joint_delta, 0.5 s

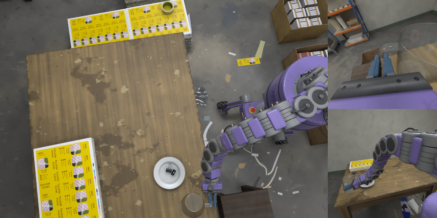R joints -33 28 9 17 96 20 34, 568 483 130, 6 92 -38, 99 -10 -7, 12. Torso joints 176. Base. Camera 782 269 1561, -3 -21 -98, -99 13 0

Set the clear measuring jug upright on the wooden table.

R494523502482488507435488 B500500500
